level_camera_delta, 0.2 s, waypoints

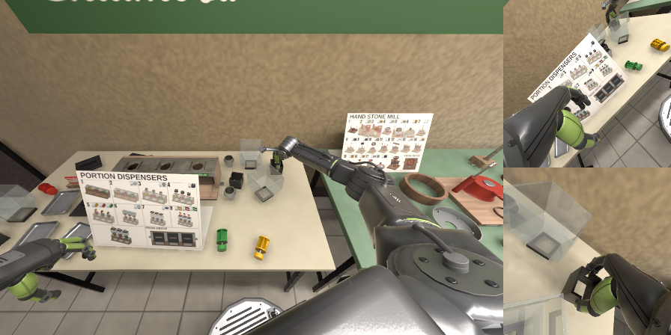R 129 597 621, 0 100 -1, 0 1 100, 51, tips 15 14 124, 24 80 125, 6 80 125, -10 43 56, -22 42 50. L -393 422 96, 0 100 0, -24 0 -97, 59, tips 15 -10 125, 24 -84 125, 6 -84 126, -10 -40 66, -22 -39 60. Base. Head -21 45. Camera 675, 0 71 71, 100 0 0

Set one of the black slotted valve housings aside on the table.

R501517500501501500485t501523496i499488498m499488497r500500500l500500500 L500500500500500500499t500500500i500499500m500500500r500500499l500500500 B500500500
